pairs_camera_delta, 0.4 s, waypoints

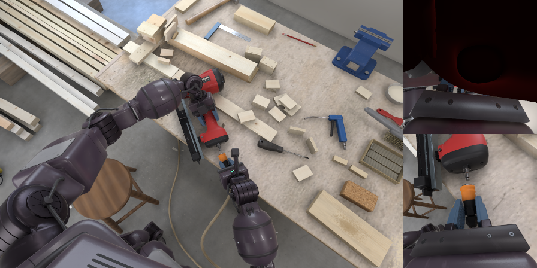R 94 117 903, -23 -37 90, 94 -32 11, 24. L 34 -62 975, 42 73 55, 91 -35 -23, 49. Camera 916, -2 -39 -92

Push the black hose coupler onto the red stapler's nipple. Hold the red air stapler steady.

R: position x=-1 y=-5 z=+5 rotation rx=+0.0 ry=+0.4 rz=+0.9 grip=-24 | L: position x=+0 y=+0 z=+0 rotation rx=+0.1 ry=+0.1 rz=+0.0 grip=-10
